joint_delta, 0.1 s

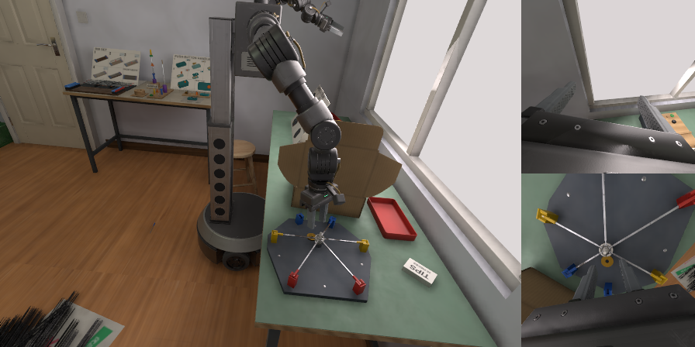R joints 54 89 -103 79 -35 6 -43, 273 -729 859, 11 -4 -99, -79 -61 -6, 40. L joints -10 113 24 144 -35 -34 -54, 507 349 1338, 93 -17 -34, -25 -95 -21, 110. Torso joints 852. Base. Camera 67 -1347 1395, 3 85 -52, 100 1 7

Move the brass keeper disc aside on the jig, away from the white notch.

R509477517488427507591500 L501499500501499500500500
